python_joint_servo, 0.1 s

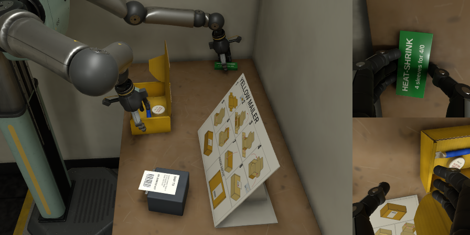R joints 96 47 -123 138 -53 -31 76, 378 -149 133, 25 19 -95, -10 98 17, 70, tips 0 -45 145, 23 43 146, 0 43 146, -23 43 147. L joints 45 12 0 40 -19 -68 95, 745 359 22, 26 7 -96, -9 -99 -9, 50, tips 0 36 145, 23 -25 147, 0 -32 146, -23 -32 147. Torso joints 817. Base. Camera 495 -1080 942, 0 75 -66, 100 -2 -2
right.servo_j([1.672, 0.821, -2.148, 2.412, -0.923, -0.549, 1.322])
right.gripper.move(0.070)
right.move_thumb(0.000, -0.045, 0.145)
right.move_index(0.023, 0.043, 0.146)
right.move_middle(0.000, 0.043, 0.146)
right.move_ring(-0.023, 0.043, 0.147)
left.servo_j([0.782, 0.212, -0.005, 0.693, -0.332, -1.192, 1.666])
left.gripper.move(0.050)
left.move_thumb(0.000, 0.036, 0.145)
left.move_index(0.023, -0.025, 0.147)
left.move_middle(0.000, -0.032, 0.146)
left.move_ring(-0.023, -0.032, 0.147)
torso.move(0.817)
base.move(0.000, 0.000, 0.000)

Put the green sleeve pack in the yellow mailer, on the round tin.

right.move_thumb(0.000, -0.044, 0.145)
right.move_middle(0.000, 0.044, 0.146)
left.servo_j([0.784, 0.212, -0.005, 0.687, -0.332, -1.189, 1.664])
left.gripper.move(0.049)
left.move_thumb(0.000, 0.035, 0.145)
left.move_index(0.023, -0.018, 0.146)
left.move_ring(-0.023, -0.032, 0.146)
